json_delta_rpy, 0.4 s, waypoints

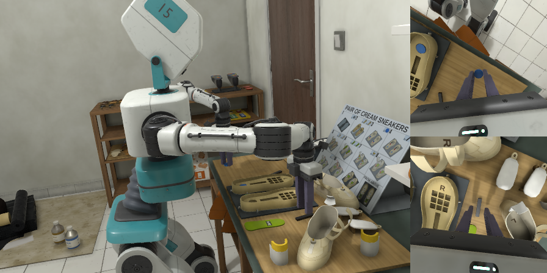R 477 -178 53, 0 0 -100, 20 -98 0, 34. L 301 264 74, 1 1 -100, -64 77 0, 27. Base. Camera 83 -1161 635, 9 95 -29, 99 -12 -10

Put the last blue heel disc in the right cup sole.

{"right": {"position": {"x": 0.0, "y": 0.0, "z": 0.6}, "rotation": {"roll": 0.1, "pitch": 0.0, "yaw": 0.0}}, "left": {"position": {"x": 12.3, "y": -141.5, "z": 16.6}, "rotation": {"roll": -0.6, "pitch": 0.1, "yaw": 22.0}, "grip": 0.18}, "base": {"forward": -0.1, "left": 0.0, "turn_left": 0.0}}
